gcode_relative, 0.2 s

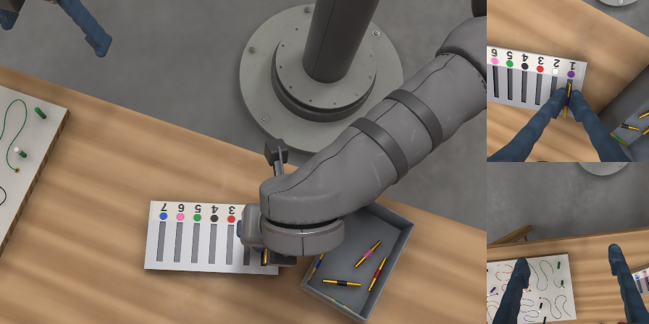R 557 -341 974, 0 0 -100, -8 100 0, 124. L 698 33 848, 1 -9 -100, -32 94 -9, 5. Camera 817 35 1618, -27 -10 -96, -37 93 1

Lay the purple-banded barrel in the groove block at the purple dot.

T2 G91 G1 X0.0 Y0.0 Z0.0 A0.0 B0.0 C0.0 S2.6
